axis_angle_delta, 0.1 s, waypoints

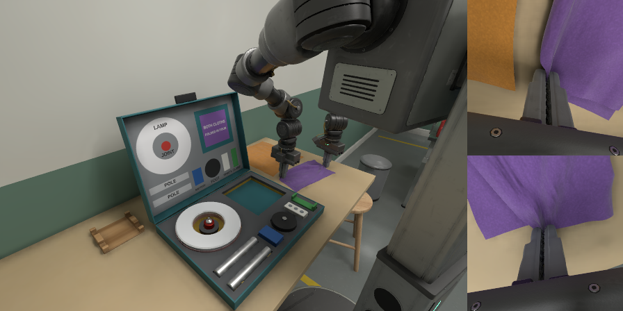R 391 -251 13, 0 0 -100, 100 5 0, 2. L 406 -8 18, 0 0 -100, -96 -28 0, 2. Base. Camera -225 582 546, 77 -43 -47, -48 -88 2

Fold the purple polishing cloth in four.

right position: 0.3 0.1 0.8; rotation: 0.13 0.11 0.99 0.6; gripper: 0.1
left position: 0.1 0.0 0.0; gripper: 0.3
base: 0.0 0.0 0.0
